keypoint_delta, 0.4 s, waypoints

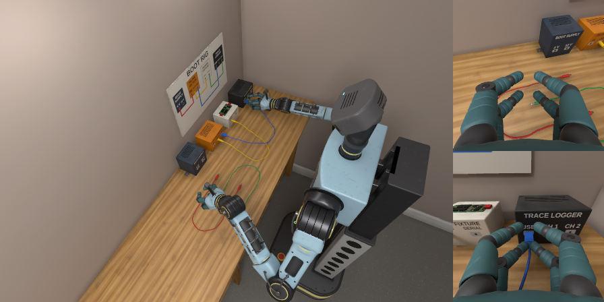R 52 1066 1139, -85 21 49, 50 0 87, 14, tips 19 -15 131, 19 15 131, -19 9 132, -19 -7 131. L -173 989 504, -57 61 55, 70 0 72, 15, tips 19 16 131, 19 -15 131, -19 -16 131, -19 16 131. Base. Camera 1945, -7 80 59, 100 8 0

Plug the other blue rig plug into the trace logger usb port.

R490500507501497503497497496i500500500m500492497r500514494 L499500500501501500501501500i500500500m500500500r500500500 B500500500
